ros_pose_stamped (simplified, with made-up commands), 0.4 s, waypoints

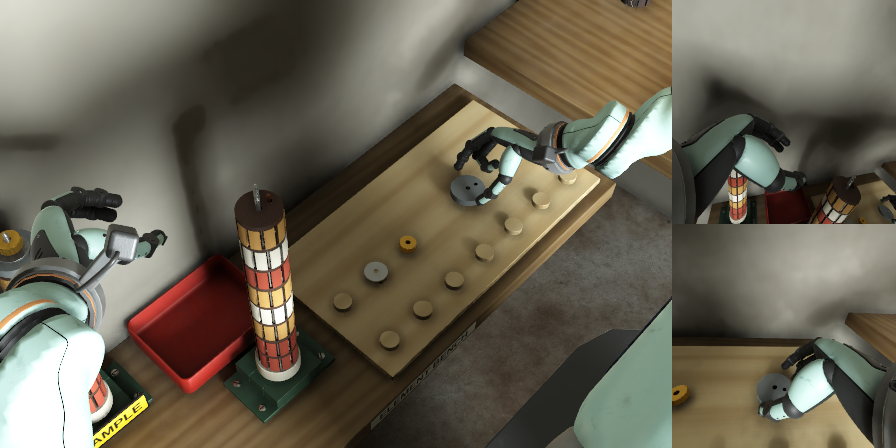R 460 -297 40, 27 58 -76, 91 -42 0, 34, tips 12 7 105, 13 71 105, 6 36 62. L 470 180 380, 8 -81 -58, -100 -9 -1, 40, tips 13 -13 104, 18 -65 105, 4 -66 105. Base. Camera 32 378 949, 44 -43 -79, -71 -70 -2
right_pose: {position: {x: 0.4601, y: -0.2970, z: 0.0395}, orientation: {x: -0.793, y: -0.504, z: -0.289, w: 0.184}}
right_gripper: {position: 0.0345}
right_thumb: {thumb_x: 0.0122, thumb_y: 0.0068, thumb_z: 0.1046}
right_index: {index_x: 0.0126, index_y: 0.0714, index_z: 0.1055}
right_middle: {middle_x: 0.0055, middle_y: 0.0362, middle_z: 0.0621}
left_pose: {position: {x: 0.4697, y: 0.1802, z: 0.3804}, orientation: {x: 0.655, y: -0.599, z: 0.343, w: 0.308}}
left_gripper: {position: 0.0397}
left_thumb: {thumb_x: 0.0128, thumb_y: -0.0132, thumb_z: 0.1044}
left_index: {index_x: 0.0177, index_y: -0.0650, index_z: 0.1051}
left_middle: {middle_x: 0.0035, middle_y: -0.0660, middle_z: 0.1048}
base: {forward: 0.0000, left: 0.0000, turn_left: 0.000}

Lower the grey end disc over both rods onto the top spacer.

right_pose: {position: {x: 0.4601, y: -0.2951, z: 0.0279}, orientation: {x: -0.793, y: -0.503, z: -0.289, w: 0.184}}
right_thumb: {thumb_x: 0.0122, thumb_y: 0.0069, thumb_z: 0.1046}
right_index: {index_x: 0.0126, index_y: 0.0720, index_z: 0.1055}
right_middle: {middle_x: 0.0055, middle_y: 0.0367, middle_z: 0.0616}
left_pose: {position: {x: 0.4690, y: 0.1800, z: 0.3807}, orientation: {x: 0.654, y: -0.599, z: 0.343, w: 0.308}}
left_gripper: {position: 0.0402}
left_thumb: {thumb_x: 0.0123, thumb_y: -0.0126, thumb_z: 0.1039}
left_index: {index_x: 0.0177, index_y: -0.0653, index_z: 0.1051}
left_middle: {middle_x: 0.0035, middle_y: -0.0662, middle_z: 0.1048}
base: {forward: -0.0001, left: 0.0001, turn_left: 0.000}
